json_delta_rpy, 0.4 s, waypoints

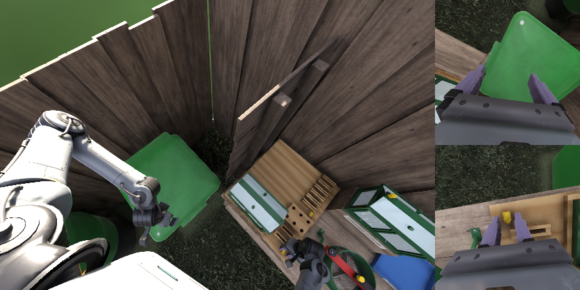R 238 -349 37, -25 8 -96, 30 95 0, 32. L 110 230 235, 0 0 -100, 0 100 0, 94. Base. Camera 212 28 1020, 35 19 -92, 48 -88 0

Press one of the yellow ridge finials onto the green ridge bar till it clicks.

{"right": {"position": {"x": -1.5, "y": 0.4, "z": -8.2}, "rotation": {"roll": 0.0, "pitch": -0.1, "yaw": 0.3}}, "left": {"position": {"x": -0.4, "y": 0.3, "z": 0.3}}, "base": {"forward": 0.1, "left": 0.0, "turn_left": 0.0}}
